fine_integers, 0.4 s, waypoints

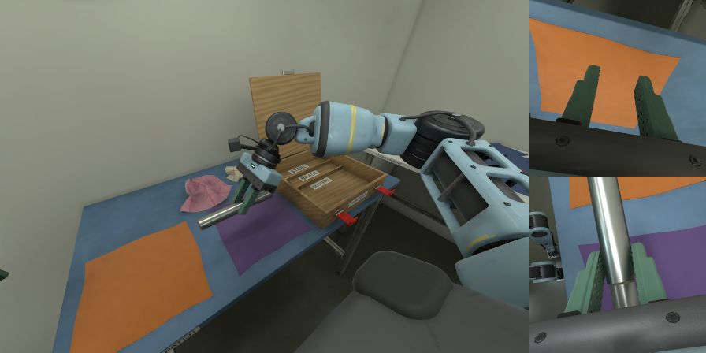R 494 -182 148, 0 58 -81, 100 0 0, 27. L 561 244 147, 0 -26 -97, 100 0 0, 35. Base. Head -35 35. Camera 196 -50 460, 67 -47 -57, -57 -82 0
49398,-18241,14786,-18677,-18644,-6037,2705,56065,24424,14741,20817,20858,-2781,3457,0,0,0,-6102,6120

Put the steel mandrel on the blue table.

49371,-18324,14939,-18659,-18628,-6062,27,56051,24401,14748,20817,20860,-2775,3457,134,1768,-139,-6099,6123
